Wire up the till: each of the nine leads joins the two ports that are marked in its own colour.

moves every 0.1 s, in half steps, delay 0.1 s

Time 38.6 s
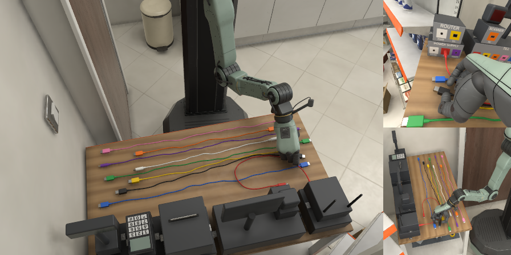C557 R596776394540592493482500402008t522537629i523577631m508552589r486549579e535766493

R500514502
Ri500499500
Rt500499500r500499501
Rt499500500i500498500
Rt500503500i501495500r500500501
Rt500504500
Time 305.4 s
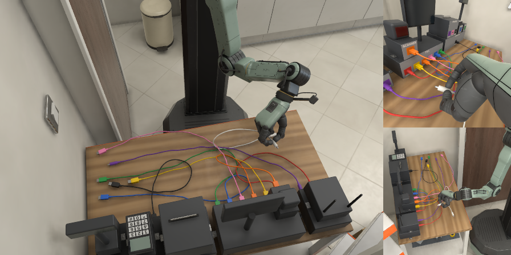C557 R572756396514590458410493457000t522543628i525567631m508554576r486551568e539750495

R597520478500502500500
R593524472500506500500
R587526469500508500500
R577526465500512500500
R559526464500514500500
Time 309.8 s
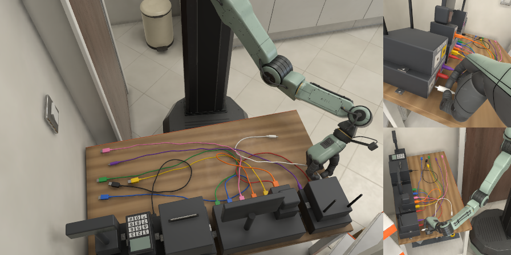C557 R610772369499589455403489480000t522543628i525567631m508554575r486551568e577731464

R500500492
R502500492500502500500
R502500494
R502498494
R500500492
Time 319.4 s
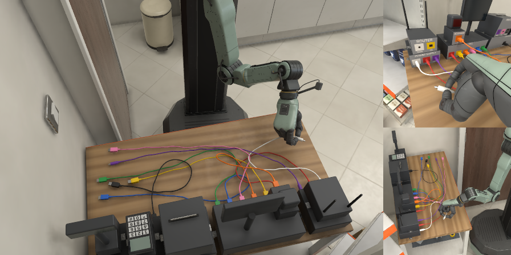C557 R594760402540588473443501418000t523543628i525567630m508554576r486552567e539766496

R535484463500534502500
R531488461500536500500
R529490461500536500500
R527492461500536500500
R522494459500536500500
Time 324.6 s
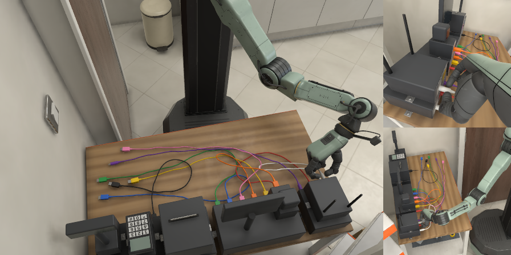C557 R606756363507588453401500484006t521538628i524574631m508553576r486551568e575730459

R489482516m500500507r500499507
R475470531500498500500t500498500m500500503r500499506
R453468534502492500500m500500503r500499504
R437470528502488502500m500500503r500499502
R423474521504484502500r500499501
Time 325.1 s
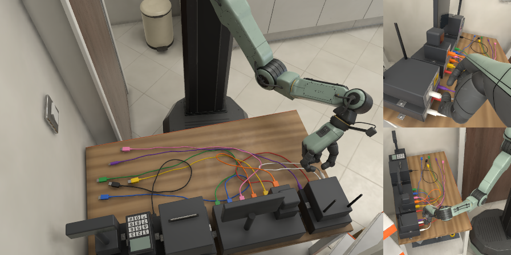C557 R601751369509588454402500481008t522537628i524577631m508553586r487549578e571736463

R409478517506480502500m500500502
R400482512506478504500m500500502
R398484510506476504500
R398488506508474506500
R398492504510474508500
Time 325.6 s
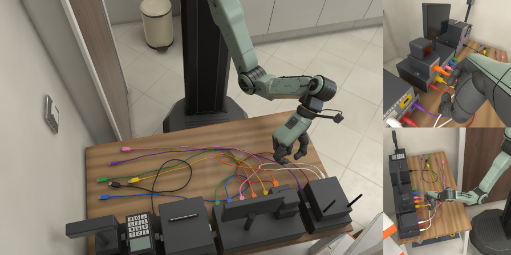C557 R576745374516591461408500462009t522537628i524577631m508553589r487548579e556748467

R398494502512472508500
R398494502512470510500
R398496500512470512500
R402498500515470513500
R404498500515470515500
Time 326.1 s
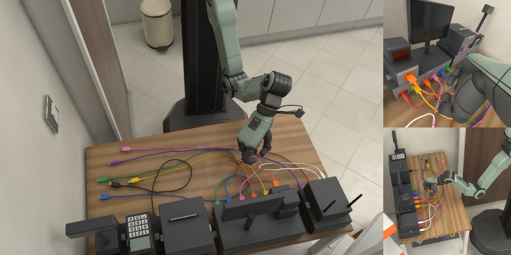C557 R548743375518595476422499437009t522537628i524577631m508553590r487548579e539753466

R408500498515472517500
R412502497513472520500
R414502497511472520500
R416504497511472522500
R418504497511474524500
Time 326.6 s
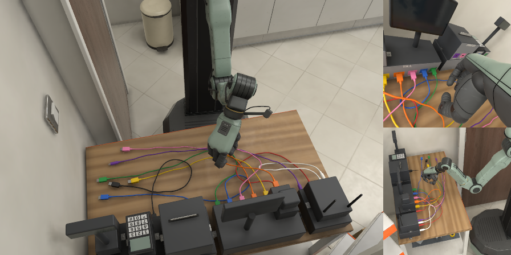C557 R522744376506600493443497418009t522537628i524577631m508553590r487548579e526753463

R420506497511474524500
R422506497509474524500
R422508497507476526500
R422510497507476526500
R424512495505476528500
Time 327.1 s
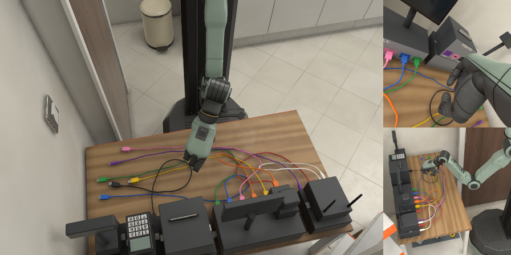C557 R499745375484599501466496406009t522537628i524577631m508553590r487548579e517753462

R424512495503476528500
R424514497503478528500
R424516497501478528500
R424520495499478530500
R422522495499478530500
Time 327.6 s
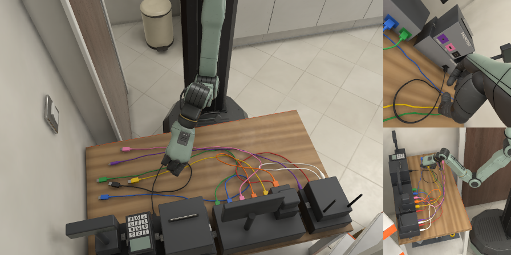C557 R477749374459591499489494401009t522537628i524577631m508553590r487548579e510755467

R420528497497478530500
R420532495495478530500
R426542495495480528500
R436550496495482526500
R452554498495484520500
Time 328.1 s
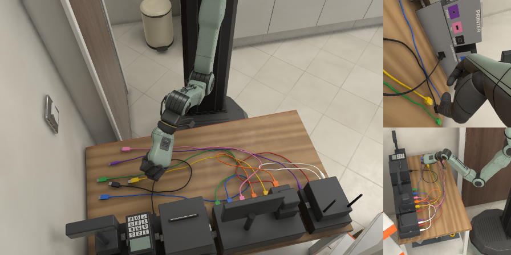C557 R454757372437577487512493401009t522537628i524577631m508553590r487548579e505760477

R472550499495490514500
R490536498496494508500
R498518500
hold
hold
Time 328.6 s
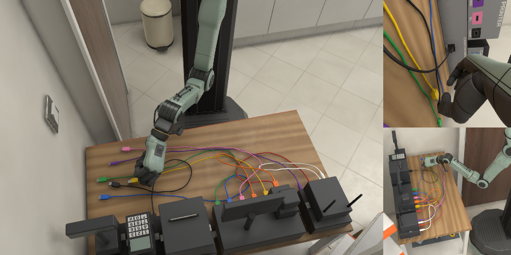C557 R446767371430568479521492403009t522537628i524577631m508553590r487548579e505763485

hold
R490508494
R478518491500498502500
R476528491
R482532495
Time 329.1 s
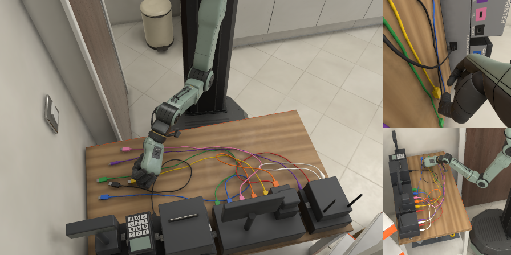C557 R443770370430568479522492403009t522537628i524577631m508553590r487548579e505763484

R492530498
R500524500500498500500
R500514500
hold
R500502500
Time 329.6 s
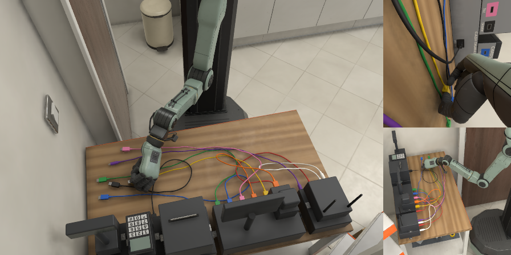C557 R441776370430568478523492403009t522537628i524577631m508553590r487548579e504763485

Rt500500501i500498500
Rt500504501i500495500
hold
Rt501503500i501495500
Rt501499499i500498499
Rt502506497i502492496m500500497r500500498
Rt502512494i502487493m500499496r500500496
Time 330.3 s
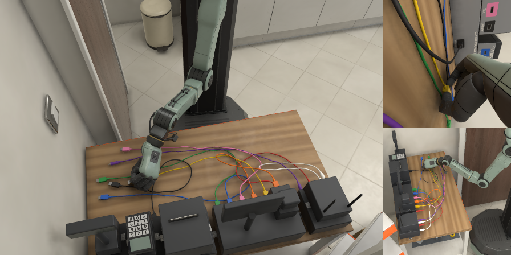C557 R441776370430568478523492403004t521539629i524572631m508553590r487548579e504763485

Rt503514494i503486493
Rm500500496r500500496
Rm500500496r500500497
Rt502514494i502486493m500500496r500500497
Rm500500496r500501497
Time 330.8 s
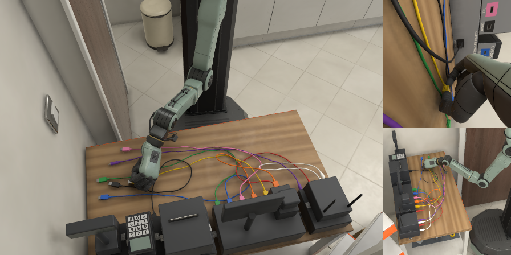C557 R441776370430568478523492403002t522540628i526571630m508552584r487548574e504763485

hold
Ri500485492m500500496r500501497
R500500502
R495484516500504500500t502514493m500501497r500501497
R487468535500508500500
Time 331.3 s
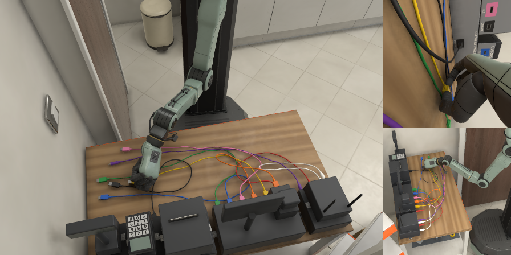C557 R441776370430568478523492403002t522540628i526571631m508552578r487550570e504763485

R484466563498508500500
R487472587t502515493m500501499r500502499
R502478596500500500500
R518480595500494500500
R543480582500486500500
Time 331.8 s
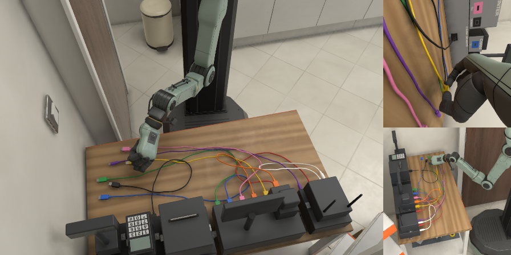C557 R439768388429568480519491402003t522540628i526571631m508554576r487552567e507767496

R565476568502478500500
R582474549502474500500
R591476533500472500500
R595476518500470500500
R596478510502468500500
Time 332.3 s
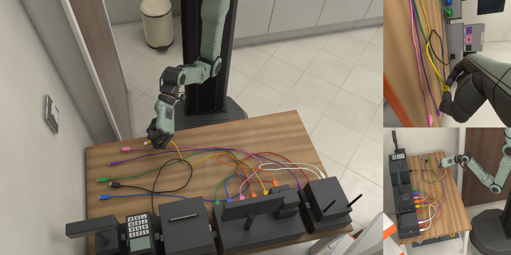C557 R458762404435568466539491408003t522540628i526571631m508554575r487552567e516770512

R600478504502468500500
R600478500500468498500
R600480496500468498500
R602480494500468498500
R602482492500470498500
